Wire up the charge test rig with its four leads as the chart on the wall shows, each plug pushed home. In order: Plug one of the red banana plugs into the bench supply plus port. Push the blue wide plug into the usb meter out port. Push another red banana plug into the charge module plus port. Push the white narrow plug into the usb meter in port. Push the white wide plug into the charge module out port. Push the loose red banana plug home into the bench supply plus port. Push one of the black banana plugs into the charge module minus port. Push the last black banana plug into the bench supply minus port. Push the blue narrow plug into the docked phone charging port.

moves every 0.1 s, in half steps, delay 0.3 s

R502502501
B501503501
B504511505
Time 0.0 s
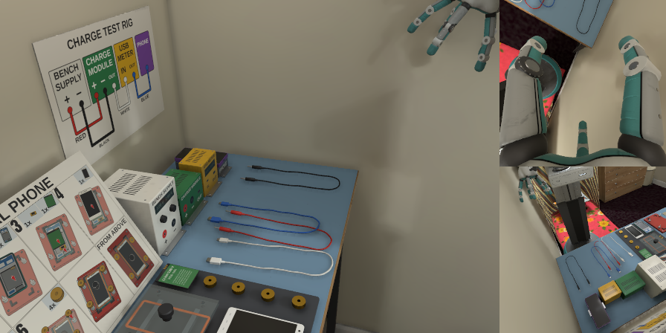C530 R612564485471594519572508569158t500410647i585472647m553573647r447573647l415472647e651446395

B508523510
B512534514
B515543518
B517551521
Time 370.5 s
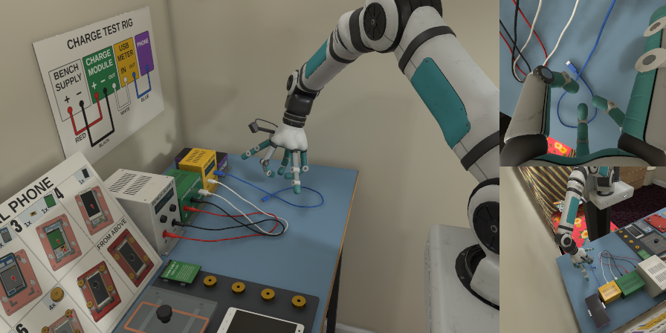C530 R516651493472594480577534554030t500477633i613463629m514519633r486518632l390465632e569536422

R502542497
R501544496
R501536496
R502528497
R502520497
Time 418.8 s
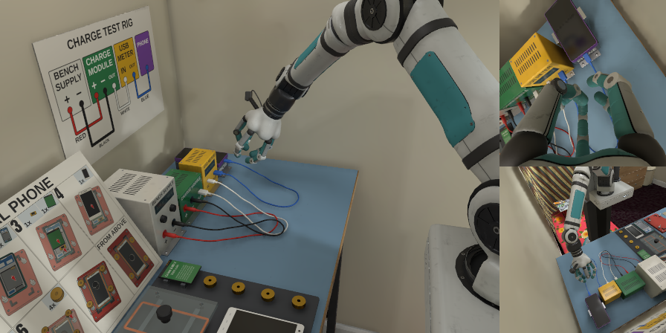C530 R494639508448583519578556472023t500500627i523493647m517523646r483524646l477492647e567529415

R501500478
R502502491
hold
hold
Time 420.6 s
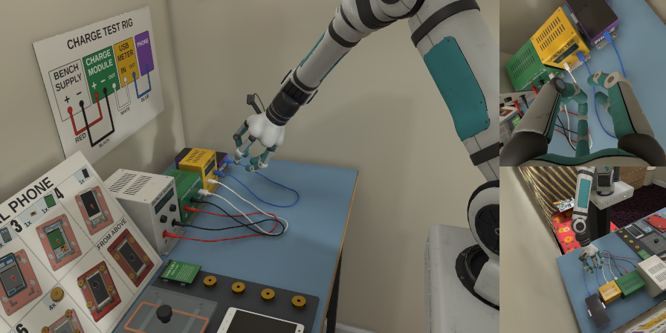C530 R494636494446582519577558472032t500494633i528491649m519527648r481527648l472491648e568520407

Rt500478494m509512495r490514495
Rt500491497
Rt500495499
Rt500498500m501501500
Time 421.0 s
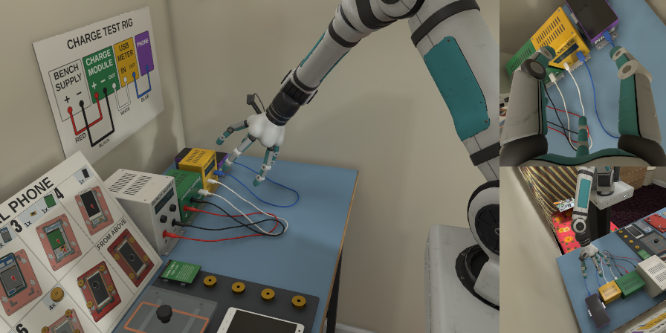C530 R494636494446582519577558472148t500419649i576476650m549567649r452567649l423475649e568520407

Rt500499500l499500500
Rt500501500
Rt500501500
hold
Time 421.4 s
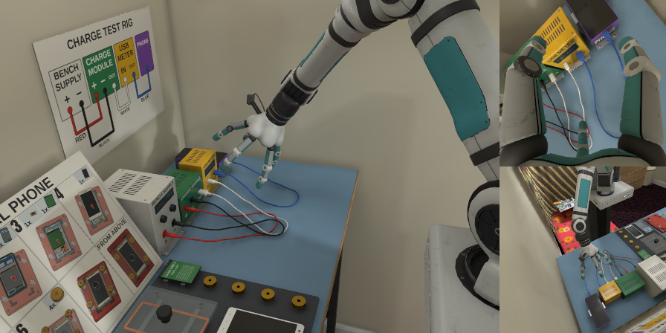C530 R494636494446582519577558472158t500409647i585473647m553573646r447573647l415472646e568520407

hold
hold
hold
hold
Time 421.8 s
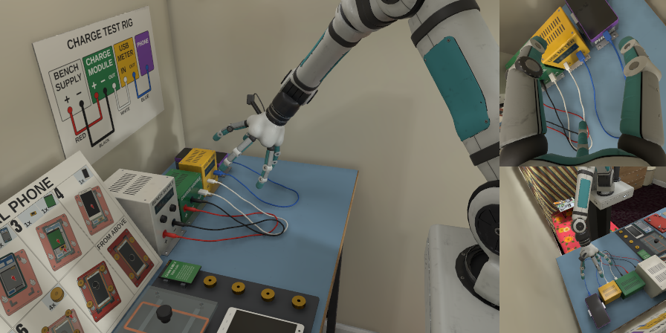C530 R494636494446582519577558472158t500410647i585473647m553573647r447573646l414472646e568520407

hold
hold
hold
hold
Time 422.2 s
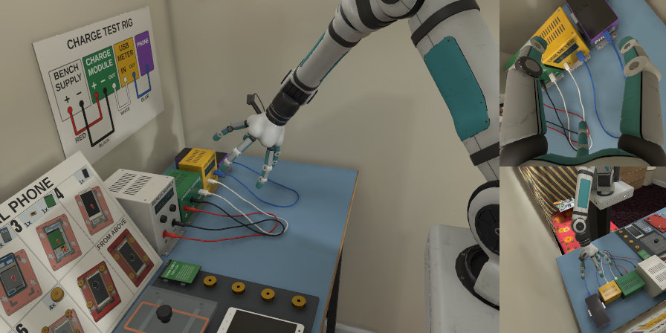C530 R494636494446582519577558472158t500410647i585473647m553573647r447573646l414472646e568520407

done
